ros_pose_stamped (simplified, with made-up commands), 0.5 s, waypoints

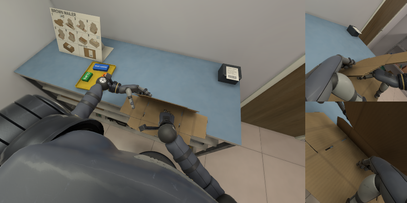R 336 80 816, 1 0 -100, 94 33 1, 96, tips 15 -12 123, 21 106 124, 4 107 125, -12 107 122, -28 104 102. L 374 224 914, -37 -87 -32, -93 36 9, 96, tips 15 12 123, 21 -106 124, 4 -105 125, -12 -108 121, -28 -104 102. Base. Head 26 60. Camera 108 28 1465, 45 22 -87, 44 -90 0
right_pose: {position: {x: 0.3363, y: 0.0800, z: 0.8162}, orientation: {x: 0.580, y: 0.815, z: 0.003, w: 0.002}}
right_gripper: {position: 0.0960}
right_thumb: {thumb_x: 0.0150, thumb_y: -0.0122, thumb_z: 0.1230}
right_index: {index_x: 0.0210, index_y: 0.1060, index_z: 0.1241}
right_middle: {middle_x: 0.0044, middle_y: 0.1067, middle_z: 0.1248}
right_ring: {ring_x: -0.0124, ring_y: 0.1069, ring_z: 0.1215}
right_little: {little_x: -0.0282, little_y: 0.1044, little_z: 0.1022}
left_pose: {position: {x: 0.3736, y: 0.2235, z: 0.9139}, orientation: {x: 0.481, y: -0.656, z: 0.298, w: 0.499}}
left_gripper: {position: 0.0960}
left_thumb: {thumb_x: 0.0150, thumb_y: 0.0123, thumb_z: 0.1230}
left_index: {index_x: 0.0212, index_y: -0.1057, index_z: 0.1242}
left_middle: {middle_x: 0.0037, middle_y: -0.1054, middle_z: 0.1248}
left_ring: {ring_x: -0.0121, ring_y: -0.1079, ring_z: 0.1213}
left_little: {little_x: -0.0281, little_y: -0.1044, little_z: 0.1022}
base: {forward: 0.0000, left: 0.0000, turn_left: 0.000}
head: {pan: 0.455, tilt: 1.047}

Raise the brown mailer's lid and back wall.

right_pose: {position: {x: 0.3363, y: 0.0797, z: 0.8104}, orientation: {x: 0.578, y: 0.816, z: -0.009, w: -0.007}}
right_thumb: {thumb_x: 0.0149, thumb_y: -0.0120, thumb_z: 0.1231}
right_index: {index_x: 0.0211, index_y: 0.1056, index_z: 0.1242}
right_middle: {middle_x: 0.0044, middle_y: 0.1115, middle_z: 0.1249}
right_ring: {ring_x: -0.0126, ring_y: 0.1067, ring_z: 0.1216}
left_pose: {position: {x: 0.4034, y: 0.2260, z: 0.9256}, orientation: {x: 0.496, y: -0.595, z: 0.301, w: 0.556}}
left_thumb: {thumb_x: 0.0150, thumb_y: 0.0120, thumb_z: 0.1231}
left_index: {index_x: 0.0212, index_y: -0.1056, index_z: 0.1243}
left_middle: {middle_x: 0.0038, middle_y: -0.1055, middle_z: 0.1245}
left_ring: {ring_x: -0.0131, ring_y: -0.1040, ring_z: 0.1223}
